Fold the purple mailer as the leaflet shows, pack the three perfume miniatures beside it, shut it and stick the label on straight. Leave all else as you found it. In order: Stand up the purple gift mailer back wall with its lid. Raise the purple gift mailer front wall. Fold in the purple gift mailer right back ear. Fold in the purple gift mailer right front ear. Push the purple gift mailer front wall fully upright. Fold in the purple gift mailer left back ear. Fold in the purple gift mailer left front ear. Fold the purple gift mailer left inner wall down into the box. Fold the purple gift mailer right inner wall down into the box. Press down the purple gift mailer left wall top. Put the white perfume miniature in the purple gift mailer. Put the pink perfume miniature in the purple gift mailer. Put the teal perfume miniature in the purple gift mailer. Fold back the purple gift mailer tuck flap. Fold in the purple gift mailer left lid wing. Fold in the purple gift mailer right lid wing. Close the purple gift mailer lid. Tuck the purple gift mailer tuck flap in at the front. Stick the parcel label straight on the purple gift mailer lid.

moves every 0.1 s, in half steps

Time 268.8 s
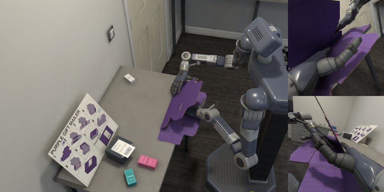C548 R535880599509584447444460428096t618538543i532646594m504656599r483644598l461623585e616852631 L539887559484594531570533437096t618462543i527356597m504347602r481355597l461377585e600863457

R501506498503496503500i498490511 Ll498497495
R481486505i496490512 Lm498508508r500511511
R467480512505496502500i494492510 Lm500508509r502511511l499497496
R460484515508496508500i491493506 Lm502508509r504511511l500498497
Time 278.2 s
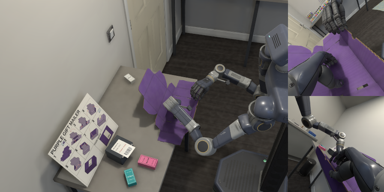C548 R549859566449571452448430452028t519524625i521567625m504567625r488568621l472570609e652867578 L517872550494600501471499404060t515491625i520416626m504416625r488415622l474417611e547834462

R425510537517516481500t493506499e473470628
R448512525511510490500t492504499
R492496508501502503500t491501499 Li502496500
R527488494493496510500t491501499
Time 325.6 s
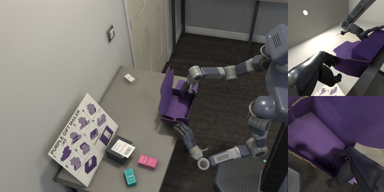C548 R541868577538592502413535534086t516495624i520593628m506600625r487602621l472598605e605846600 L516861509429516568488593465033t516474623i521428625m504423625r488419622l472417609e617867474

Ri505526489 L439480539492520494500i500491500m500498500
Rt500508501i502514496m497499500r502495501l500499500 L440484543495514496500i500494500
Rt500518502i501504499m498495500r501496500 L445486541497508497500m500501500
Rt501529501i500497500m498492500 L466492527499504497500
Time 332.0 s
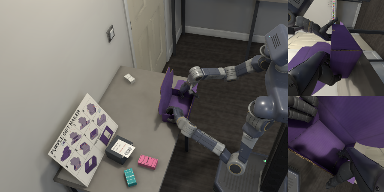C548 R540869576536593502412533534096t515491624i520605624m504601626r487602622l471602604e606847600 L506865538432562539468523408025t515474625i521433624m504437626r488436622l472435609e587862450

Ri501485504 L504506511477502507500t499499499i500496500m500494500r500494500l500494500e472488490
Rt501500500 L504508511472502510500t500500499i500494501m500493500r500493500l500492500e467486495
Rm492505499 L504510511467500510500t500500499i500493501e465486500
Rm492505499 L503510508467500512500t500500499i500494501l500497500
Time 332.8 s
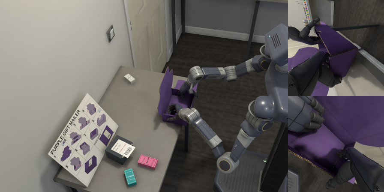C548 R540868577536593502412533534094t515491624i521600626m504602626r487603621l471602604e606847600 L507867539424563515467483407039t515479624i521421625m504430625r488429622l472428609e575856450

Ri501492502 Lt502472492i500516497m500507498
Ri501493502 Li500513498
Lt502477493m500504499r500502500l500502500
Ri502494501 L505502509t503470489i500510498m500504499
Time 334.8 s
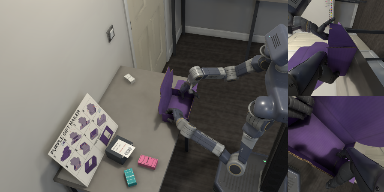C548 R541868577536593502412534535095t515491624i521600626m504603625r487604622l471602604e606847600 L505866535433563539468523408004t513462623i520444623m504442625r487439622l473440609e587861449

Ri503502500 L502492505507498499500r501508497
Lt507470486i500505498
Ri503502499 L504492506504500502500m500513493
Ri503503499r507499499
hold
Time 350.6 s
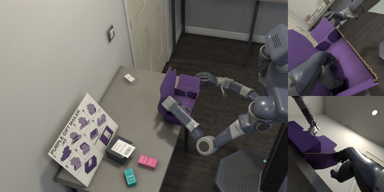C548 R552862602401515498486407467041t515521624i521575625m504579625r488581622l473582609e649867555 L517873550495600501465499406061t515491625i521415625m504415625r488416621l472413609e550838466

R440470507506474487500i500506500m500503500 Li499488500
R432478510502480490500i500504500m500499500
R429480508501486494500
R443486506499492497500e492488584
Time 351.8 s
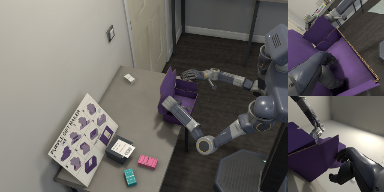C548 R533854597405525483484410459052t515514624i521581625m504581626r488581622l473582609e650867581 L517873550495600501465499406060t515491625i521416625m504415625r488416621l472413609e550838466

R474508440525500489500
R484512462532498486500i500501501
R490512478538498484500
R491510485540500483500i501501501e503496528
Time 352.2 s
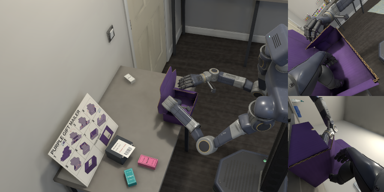C548 R528856585408538491475425438052t515514624i521581625m504581626r488581622l473582609e650867581 L517872550495600501465499406061t515491625i521416626m504415625r488416621l472413609e550838466

R492514488540500483500e503494532
R493522490540500483500e500492530 Li499486499
R494524493540500483500
R495520496539498480500i501499500
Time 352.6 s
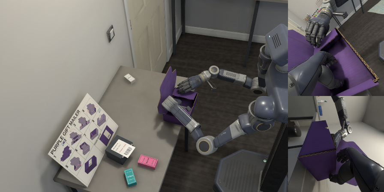C548 R527859583413549503468447421052t515514624i521581626m504581626r488581622l473582609e650865588 L517872550495600501465499406061t515491625i521416626m504415625r488416621l472413609e550838466

R496514500538498477500
R495512502538498477500
R496512505537498479500
R498516505537498479500
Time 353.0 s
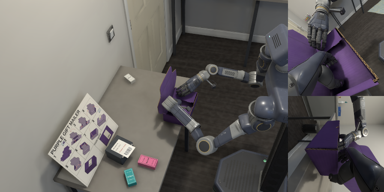C548 R527862583422560519463481409052t515514624i521581625m504581626r488581622l473582609e646861599 L517872550495600501465499406061t515491625i521416626m504415625r488416621l472413609e550838466

R498520505539500480500i500499500
R496528505540500483500
R497526503534500487500i501498500
Ri501498500
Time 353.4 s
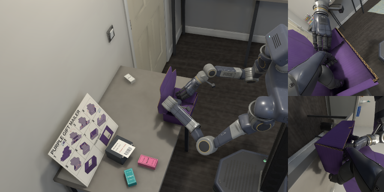C548 R527866584429561536463512408052t515514624i521581625m504581626r488581622l473582609e640858605 L517872550495600501465499406061t515491625i521415626m504415625r488416621l472413609e550838466

hold
R499502506 Li499487499
hold
R498504504501502498500t500505500i500499500m500494499r500495500l500496500
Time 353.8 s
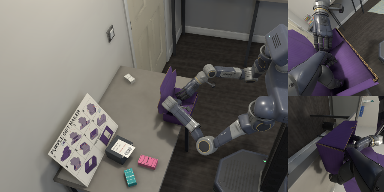C548 R527867584430561537463514408052t515514624i521581625m504581626r488581622l473582609e639857605 L517873550495600501465499406061t515491625i521415625m504415625r488416621l472413609e550838466

R498508504503502493500i499500500
R497508501504500491500t500505500m500494500r500495500 Li499488499
R497506503503500493500t500504500m500495500r500495500l500496500
R500504504504500495500t500504500i501500500m500495500r500495500
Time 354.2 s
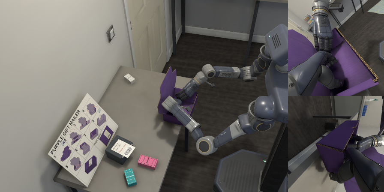C548 R527868584433563539463518409043t515519624i520581625m504573625r488575622l473578609e637856607 L517873550495600501465499406061t515491625i521415625m504415625r488416621l472413609e550838466

R500502504505500498500t500504500m500495500r500495500l500496500
R500502504t500504500m499500500r500495500l500496500
R500502504500500500500t499504500r500495500l500496500
R499500506496500500500t499504500m500501500r500495500l500496500
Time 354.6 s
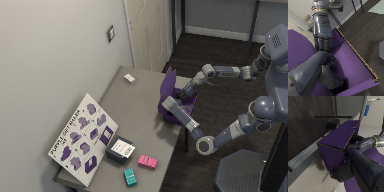C548 R527868584434563541463520409038t515524624i521582625m504571625r488568622l473572609e636856607 L517873550495600501465499406061t515491625i521415625m504415625r488416621l472413609e550838466

R501498507495500502500t500504500r500495500l500496500 Li499488500
R501498507494500504500t500504500i500499500r500495500l500495500
R503500508489500504500t500504500i500499500r500495500l500495500
R502500510488500503500t500504500r500495500l500495500
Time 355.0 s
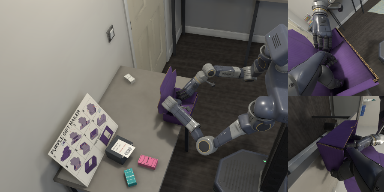C548 R527867585432564537463514408035t515528625i521583625m504573626r488562622l472567610e638857606 L517873550495600501465499406061t515491625i521415625m504415625r488416621l472413609e550838466

R501498512489500504500t501510497i500493500m500495499r500510500l500507500
R501498512487500505500t502522491i500486498m500491497e517504496
R502498510482500507500t504531485i500479497m500487496e520506494
R502498505479500508500t502525489i500485498m501490497e521510487
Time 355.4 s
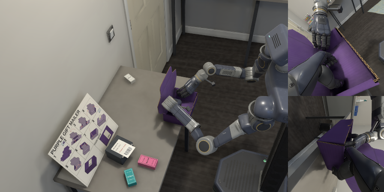C548 R528867587430564531462503407016t516539621i521573624m504568624r488571622l472573610e642858605 L517873550495600501465499406061t515491625i521416625m504415625r488416621l472413609e550838466

R503496499478500510500t502523490i500489498m501490497r500498500l500498500
R503496499478500510500t503523489i499489498m501489497 Li498487501
R503494499478500510500t503525488i499488497m500486496r500496500l500496500
R501494498479500508500i499488497r500497500 Li498487500
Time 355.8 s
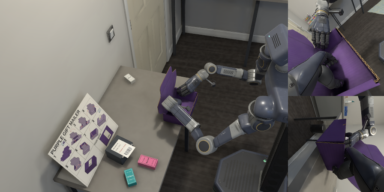C548 R528867587426564522462488408014t515540621i521571625m505568625r488570622l472571610e646860601 L517872550495600501465499406060t515491625i521417626m504415625r488416621l472413609e550838466

R501494498481498509500t503526488m500485495r500497500l500497500
R501494498484500506500
R501494498491500505500t504528487m500485494r500498500l500498500 Li498486499
Rr500494498
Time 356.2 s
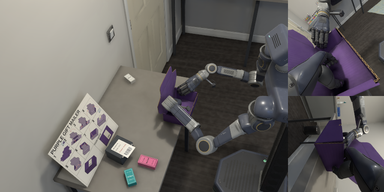C548 R528866587423562514464475410013t515540622i521569624m504567626r488567622l472568610e647861598 L517872550495600501465499406060t515491625i521417626m504415625r488416621l472413609e550838466

Li498486499
Li498486498
R497494492t502516493i500495499m500491497r500497499
R495492487t500502499i500499500m500499500r500500501 Li498486498
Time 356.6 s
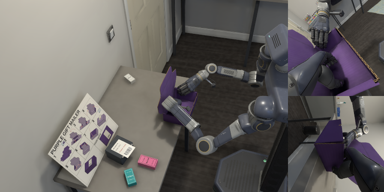C548 R528866587423562514464475410013t515539623i521568624m504567626r488566622l472567610e647861598 L517873550495600501465499406061t515491625i521416625m504415625r488416621l472413609e550838466

R493492482503500499500t500499500i500502500m500502500r500502500l500502500
R495496482509500495500t499500499i500504500m500504500r500504500l500503500
R496502489516500494500t499502499i500504500m500505500r500505500l500505500 Li499485500
R495506491524498491500t499503498i500503500l500504500e484486526
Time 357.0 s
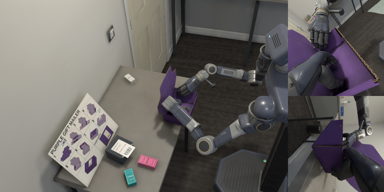C548 R527866585425563520463484409027t516530625i521573624m504571626r488570622l472571610e645861600 L517873550495600501465499406061t515491625i521416625m504415625r488416621l472413609e550838466

R497508492529498489500t499505498i500502500l500503500e479484532
R496510494530500487500t499507498i500501500e475484528
R496510494530500487500t499508498
R496510494530500487500t500509498
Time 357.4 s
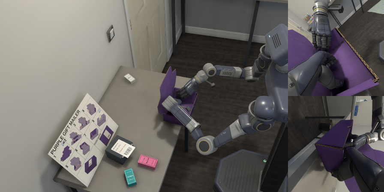C548 R527867585431564534462508408029t514529624i520576624m504572626r487571622l472573610e641857606 L517873550494600501465499406061t515491625i521416625m504415625r488416621l472413609e550838466

R497508497525500489500t500510497
R497506497514498493500t501510497
Rt501511497i501499500
Rt501511497i501498500 Li500486500
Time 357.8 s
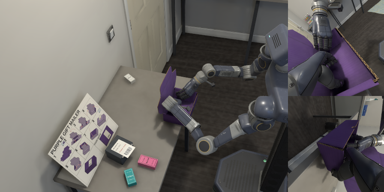C548 R527867585433563539463518409028t514531624i521576624m504572626r487571622l472573610e637855608 L517873550494600501465499406061t515491625i521416625m504415625r488416621l472413609e550838466

hold
Rt501500500i500502501m500493499r500494500l500495500
R499504497t501497501
R500504500t500497501m500493500r500494500l501495500
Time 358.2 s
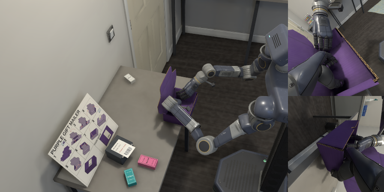C548 R527867585433563539463518409029t515528624i521577625m504567626r487567622l472569610e637855608 L517872550494600501465499406061t515491625i521416626m504415625r488416621l472413609e550838466

R500502504496500500500m500499500l501497500 Li499486499
R500500509492500503500t501516495i500492499m501497498r500501500l500500499
R501500512489500504500t503527491i500486498m501493497 Li499487498
R501500512485500504500t502520493i500489498l500502500
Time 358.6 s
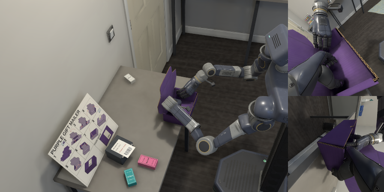C548 R527867586432564535463511408017t515535623i521570625m504564625r487566622l472568609e639856608 L517873550495600501465499406061t515491625i521415625m504415625r488416621l472413609e550838466

R504498506479500508500t502517494i500492499m500493498
R503496503476500509500t502518493i500492498m500492497
R503496503476500509500t503521491i500490498m500490496
R502494505478500510500t504524489i499489497m500489495
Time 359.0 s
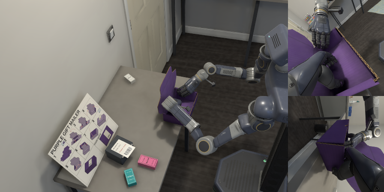C548 R528867587427564524463493407014t515537622i521568624m504565625r487566622l473569609e644858604 L517873550495600501465499406061t515491625i521415625m504415625r488416621l472413609e550838466

R503496503478500510500
R503494503478502510500t504527488i499487497m501486495r500497500l500496500
R503494503481502509500m501485495 Li498487500
R503496503484500506500t504528487m500484494r500496500l500496500
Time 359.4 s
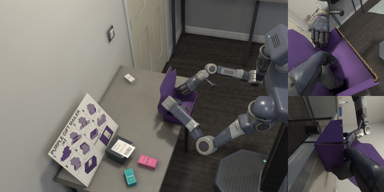C548 R528866587423563515464477410013t515537623i521566624m505565626r487564622l472566609e647861600 L517873550495600501465499406061t515491625i521415625m504415625r488416621l472413609e550838466

R502496501t504529487i500488496m500483493r500496499l500497500
Rr501493498
R500496500499500502500
hold
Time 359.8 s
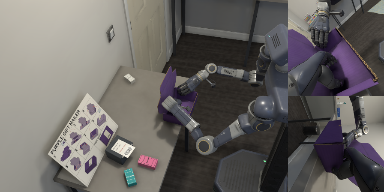C548 R528866587423562513464475410013t515536623i521565624m505564626r488563622l472563609e647861599 L517873550495600501465499406061t515491625i521415625m504415625r488416621l472413609e550838466

Rt504531485 Li499488501
R500496500t503521492i500493498m500489496r500496499
R497494492t500505498i500498499m500497499r500499500 Li499488500
R495494487500502500500t500499500i500501500m500501500r500501500l500501500 Li499488499
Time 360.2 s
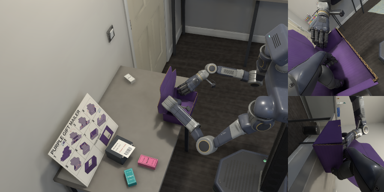C548 R528865586423562514464475410015t516533624i521564624m505562626r488562622l472563609e647861600 L517872550495600501465499406061t515491625i521416627m504415625r488416621l472413609e550838466

R495498487506500496500t499499499i500504500m500504500r500504500l500503500
R496504489516500494500t499500499i500505501m500505500r500505500l500504500
R496510494524500491500t499499499i500505501m500507500r500508500l500507500
R498512495528500486500t499497500i500506501m500504500r500505500l500507500e480484531
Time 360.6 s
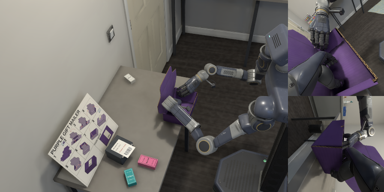C548 R527866584426563522463489408030t515526624i521571625m504569626r488569622l472569609e645860602 L517872550495600501465499406061t515491625i521415626m504415625r488416621l472413609e550838466

R499512497531500485500t499497500i500506501 Li500488498
R498512499530500487500i500505500m500500499
R498510499530500487500i500504500
R498508499525500487500
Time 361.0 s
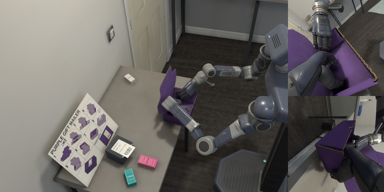C548 R527867584431564535463511408036t514523624i521578625m504570625r488570622l472572609e639856607 L517873550495600501465499406061t515491625i521414625m504415625r488416621l472413609e550838466

R499506502514500493500t501506499i500496500m500498500r500497499l500497500 Li499490500
Rt501512497i500492499m500497499
Rt502514497i500491499m500496499
Rt501511497
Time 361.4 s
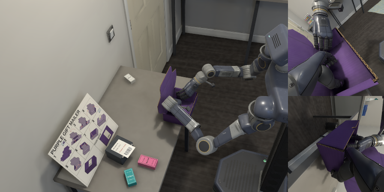C548 R527868585433563539463518409027t514528623i521573625m505567624r488568621l472570609e637855609 L517873550495600501465499406061t515491625i521415625m504415625r488416621l472413609e550838466

Rt502512498 Li499491501
R500500500t502518495i500492499m500497500
R500500500t503523492i500489498m500496499
R500500500497498501500t503525490i500488497m500496498 Li500490500
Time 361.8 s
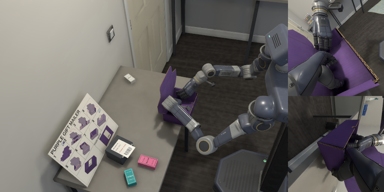C548 R527868586433563539463518409019t515533623i521570625m505564624r488568621l472570609e637855609 L517872551495600501465499406060t515491625i521416626m504415625r488416621l472413609e550838466

R502498501492498503500t503526489i499488497m500496498 Li500489500
R504498502489500506500t503527488i499487496m500495498
R503498503487500505500t504529488i499483496m500491498r500498500l500498500
R504496502482498507500i500483495m500490497r500496500l500496500
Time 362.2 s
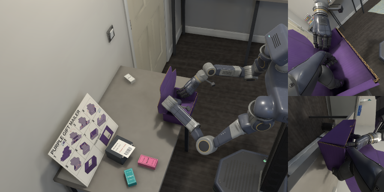C548 R528867586431564535463510408016t515536622i520569624m504564624r488567621l472569609e640856608 L517872551495600501465499406060t515491625i521416626m504415625r488416621l472413609e550838466

R503494503476500509500t504527488m500489497r500496500l500496500
R501494503476500509500t504528487i500483495m500488496r500496500l500496500
R502494501478500510500
R502494501478500510500m501488495r500498500l500498500
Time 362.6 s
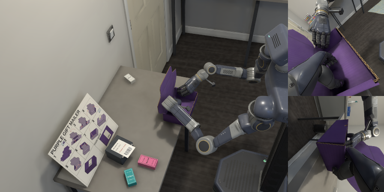C548 R528867587427564524463493407011t515537622i521565624m504563625r488562621l472564609e644858605 L517872551495600501465499406061t515491625i521416626m504415625r488416621l472413609e550838466

R502492501478500510500
R502492501478500510500t504528487m501487495r500496499l500498500
R502492501481500509500
R501492498488500508500t504528487i500490497m500487494r500494498l501498500 Li499489499
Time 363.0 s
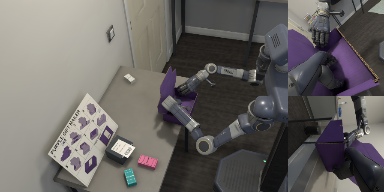C548 R528867587424563515464477410006t514539622i521559623m505561625r488563622l472562609e647860601 L517872551495600501465499406061t515491625i521416626m504415625r488416621l472413609e550838466

R501492498i500493498r500493497
Rt504528487m499488495l500498500
Rm499488494r501492497 Li498489500
R499492497499502502500t504526488i499496499m500489495
R500494496507502499500t504520492i499500500m501491496r501493498
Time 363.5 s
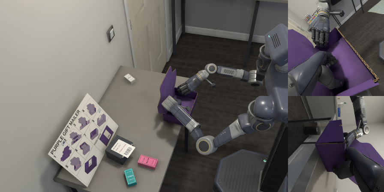C548 R528867587423563514464476410004t514539623i521558623m504560625r488563622l472560609e647861600 L517873550495600501465499406061t515491625i521415625m504415625r488416621l472413609e550838466

R499496493519502497500t503515494i500502501m501492496r500494498e495492515
R499502493525500498500t503512496i500503501
R499506493527500499500t502511496i500503501
R499510493528500497500t502508498i500499500m500493497r500497499 Li499489501
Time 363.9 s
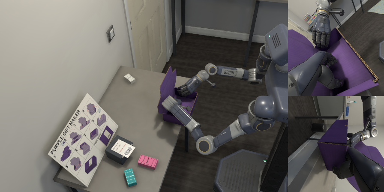C548 R528867587425561526463493407006t514539623i520561624m504559625r488560621l472560609e646859603 L517873550495600501465499406061t515491625i520416625m504415625r488416621l472413609e550838466

R499514493526500496500t502507498i500499499m500494497r500499500
R501520494517500496500
R499526497m500495498l500499500 Li500489500
R499532497i500500501
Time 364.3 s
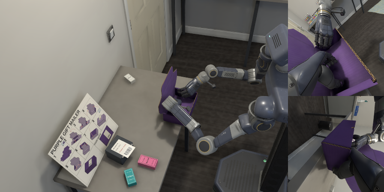C548 R528869587426558533462505408006t513537623i520560623m504557624r488559621l472560609e645859603 L517872550494600501465499406061t515491625i520415626m504415625r488416621l472413609e550838466

R498536499t503510497m500498500
R498538499
R496542500 Li501490499
R496544500 Li501491499
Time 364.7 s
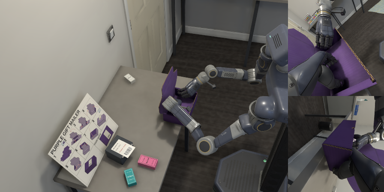C548 R529870586428561533461504408007t512536624i520560624m504557624r488559621l472559609e645859603 L517872550494600501466499406061t515491625i520415626m504415625r488416621l472413609e550838466

R495544502
R495544502
Li502492500
Rt504510497 Li502493500
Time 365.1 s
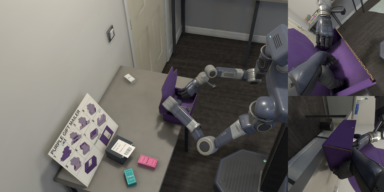C548 R529871586430563534460505408007t512536624i520560624m504557624r488559621l472559609e644859603 L517873550494600501466499406062t515491625i520414625m504415625r488416621l472413609e550838466

hold
Rt504513496i500499499 L500526504
R495532502t506523490i500493497m500495498r500498500 L501506503i502494500
R495520502t507533484i500488495m501492497r500497499 L502482501
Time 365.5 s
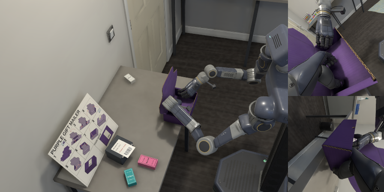C548 R529871586431564534461505408004t512538623i521558623m504558624r488559621l472559609e644859603 L517872550494600499466497406063t515491625i522411625m504415625r488416621l472413609e550838466

R495508502t507532484 L506450501495500507500
R494498504t507532484r500497499 L513420495500500511500i500503500
R478496510i499489496m500490496 L519412486501500512500i499506500e486476481
R458498517 L516416483504500511500i499506500e486474481
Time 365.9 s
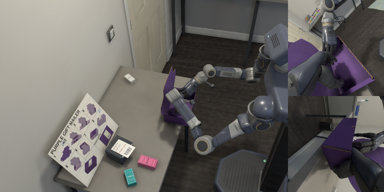C548 R525870588428561533462506408004t513539623i521558623m505558625r487558621l472559609e643858605 L519856548487599499466495406062t515491625i522413625m504415625r488416621l472413609e547835464

R447500521501496507500 L493446486504502511500i499504500
R447502521 L468480488504502511500
R447502521502498505500 L454498491503502512500
R445502520502498505500 L452498490505502513500
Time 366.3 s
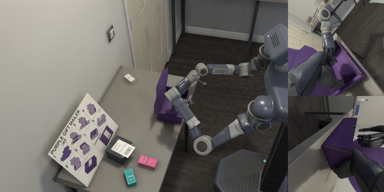C548 R514870592427560532464506407004t513539623i521558623m504558625r487558621l472559609e634852611 L512851546478598503465495406061t515491625i521416625m504415625r488416621l472413609e546831462

R445502520 L452498490505500513500
R450502520500498504500 L452498490503500512500
R468502514 L452498490503502512500
L453498493505502513500
